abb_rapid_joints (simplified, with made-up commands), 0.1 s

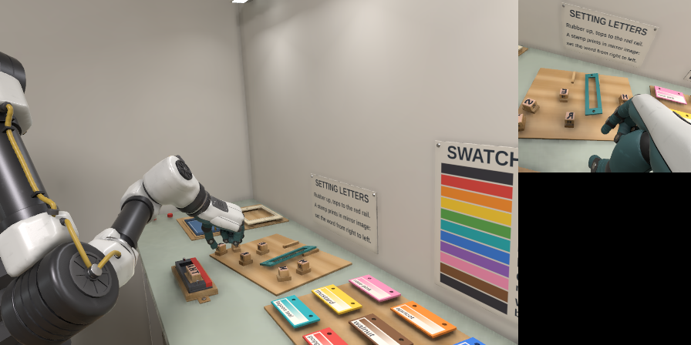R joints -21 35 130 2 -72 86, 375 -354 101, 33 25 -91, 60 -80 0, 19, tips 15 23 124, 15 71 126, 6 44 74, -10 40 66, -22 39 59. Torso joints 423. Base. Camera -368 -767 409, 90 39 -18, 38 -92 -7
MoveAbsJ [-21.4,35.3,130.3,1.5,-72.3,85.6], v10, fine, tool0;
g_MoveTo 19.2;
Set_thumb [15.2,23.3,124.3];
Set_index [14.7,71.4,125.6];
Set_middle [6.3,43.7,74.0];
Set_ring [-10.1,40.2,66.0];
Set_little [-21.7,39.3,59.2];
Set_torso [423.1];
Set_base [0.0,0.0,0.0];

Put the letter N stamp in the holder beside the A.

MoveAbsJ [-20.9,43.7,125.6,4.1,-70.8,94.8], v400, fine, tool0;
Set_thumb [14.8,23.0,124.3];
Set_index [14.7,71.4,125.5];
Set_middle [6.2,43.9,74.3];
Set_ring [-10.2,40.4,65.4];
Set_little [-20.9,39.2,59.2];
Set_base [-0.1,0.1,0.0];
